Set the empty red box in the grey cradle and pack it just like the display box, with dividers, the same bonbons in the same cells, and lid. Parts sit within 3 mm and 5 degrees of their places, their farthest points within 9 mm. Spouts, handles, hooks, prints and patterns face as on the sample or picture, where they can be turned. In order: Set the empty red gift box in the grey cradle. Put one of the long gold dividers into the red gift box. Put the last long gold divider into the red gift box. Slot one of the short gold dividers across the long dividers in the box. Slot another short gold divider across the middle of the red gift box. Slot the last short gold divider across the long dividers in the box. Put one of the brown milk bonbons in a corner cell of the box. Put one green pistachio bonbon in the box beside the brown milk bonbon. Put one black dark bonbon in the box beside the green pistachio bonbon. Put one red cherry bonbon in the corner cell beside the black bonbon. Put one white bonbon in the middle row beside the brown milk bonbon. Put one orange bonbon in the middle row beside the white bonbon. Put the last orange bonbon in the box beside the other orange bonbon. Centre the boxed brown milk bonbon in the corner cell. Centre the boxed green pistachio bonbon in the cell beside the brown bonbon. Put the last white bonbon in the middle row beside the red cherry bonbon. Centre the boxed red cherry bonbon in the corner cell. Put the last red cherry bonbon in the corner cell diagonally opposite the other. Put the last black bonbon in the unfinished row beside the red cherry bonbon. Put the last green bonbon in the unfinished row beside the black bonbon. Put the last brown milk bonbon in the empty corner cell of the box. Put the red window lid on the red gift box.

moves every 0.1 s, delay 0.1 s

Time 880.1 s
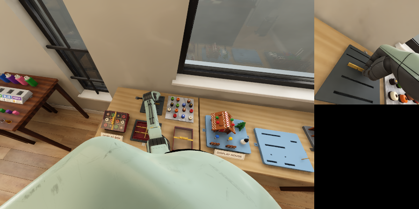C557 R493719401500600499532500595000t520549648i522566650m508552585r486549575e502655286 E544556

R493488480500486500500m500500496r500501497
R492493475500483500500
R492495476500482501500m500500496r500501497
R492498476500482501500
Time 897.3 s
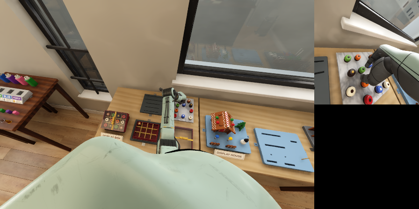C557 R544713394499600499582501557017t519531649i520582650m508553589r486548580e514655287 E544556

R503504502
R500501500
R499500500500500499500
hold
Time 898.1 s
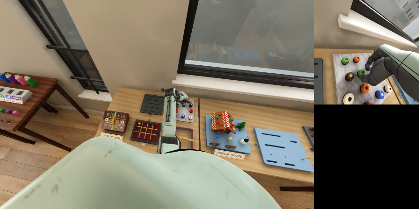C556 R546716395500600500582500557017t519531649i520582650m508553589r486548580e514654288 E544556

R501509500
R500505499
hold
R500500500
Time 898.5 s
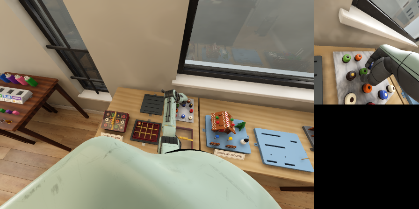C556 R546719395500600500582500557017t519531649i520582650m508553589r486548580e514654288 E544556

R500500500
Rt500501500i500498500
Rt500505500i500495500
Ri500495500
R500500500t500504500i501494500
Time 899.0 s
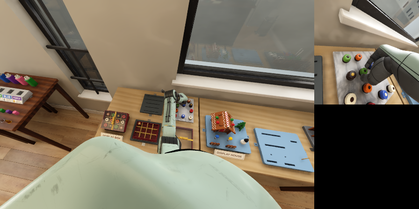C556 R546719395500600500582500557012t519535649i520578650m508553589r486548580e514654288 E544556

Rt500499500i500499500
Rt501503499i501496499m500499499r500500499
R500499500t501505498i501495498m500499496r500500496
R500489499t501506499i501495499
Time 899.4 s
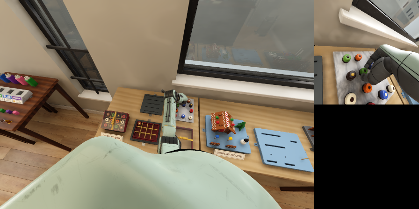C557 R546718394500600500582500557010t520535648i521576650m508552587r486548577e514654288 E544556

R497478497t500506499m500500496r500500496
R483475489m500500496r500500497
R468478479t500505499i500495499m500500496r500501497
R459486473m500500497r500501497
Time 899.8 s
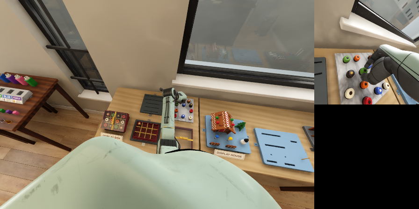C557 R539709390500600500582500557010t519536648i521576650m508552582r486549574e511657283 E544556

R456492471
R455496470
R455498470
R455500470
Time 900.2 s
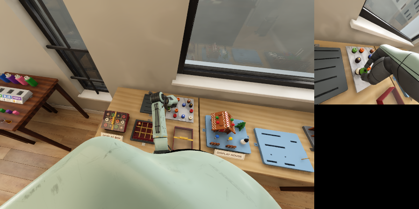C556 R520706377501600501582499557010t519535648i521576650m508552581r486549572e506662271 E544556

R455500470
R454500470
R454501469
R455502469
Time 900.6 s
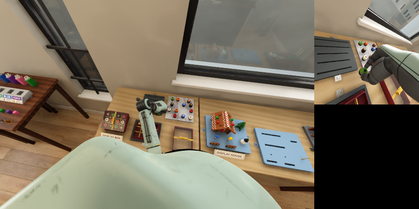C556 R500706364501600501582499557010t519535648i521576650m508552581r486549572e502664262 E544556

R455503470
R455505471
R458508473
R472514482
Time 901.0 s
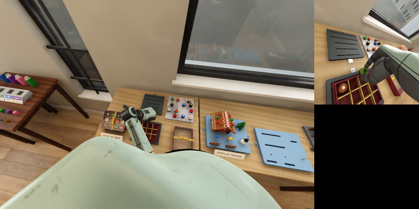C556 R481708352501600501582499557010t519535648i521576650m508552581r486549572e500665256 E544556

R487517491
R496512497
hold
hold
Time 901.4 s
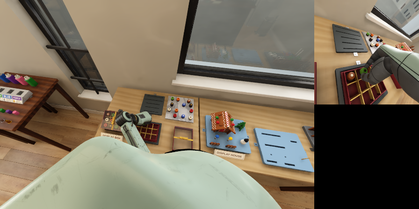C557 R477713349501600500582499557010t519535648i521576650m508552581r486549572e499665255 E544556

R500500500500500501500
hold
R500501500
R499505500
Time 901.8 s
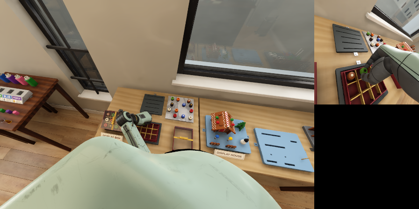C556 R477714349500600500582500557010t519535648i521576650m508552581r486549572e499665255 E544556

R499509499
R499511499
R500510500
R500506500
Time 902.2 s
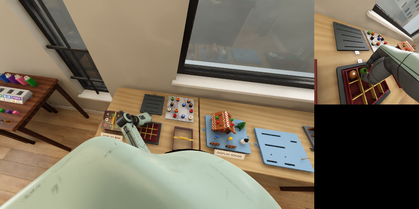C556 R477718349500600500582500557010t519535648i521576650m508552581r486549572e500665255 E544556

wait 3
Rt500502499i500497499
Rt500501500i500499500
Rt500499500i500501500
hold
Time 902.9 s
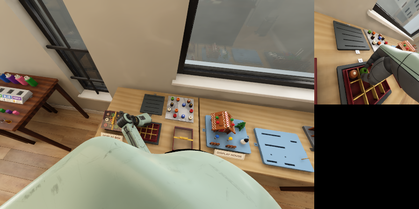C556 R477718349500600500582500557011t519534649i521577651m508552581r486549572e500665255 E544556

Rt500499500i500501500
Rt500499500i499502500
Rt500497500i499504500m500500501r500500501
Rt500498500m500500503r500499504
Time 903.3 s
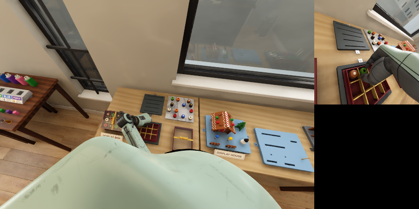C556 R477718349500600500582500557014t519533649i520579651m508552581r486549572e500665255 E544556

Rm500499504r500499506
Rm500499504r500499505
R500495500m500499504r500500504
R500486500m499500503
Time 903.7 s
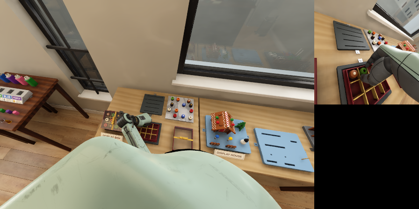C556 R477718349500600500582500557016t519532649i520582651m509551586r486548578e500665255 E544556

R507479506
R519477516m500501502
R529482525m500501502
R535490530
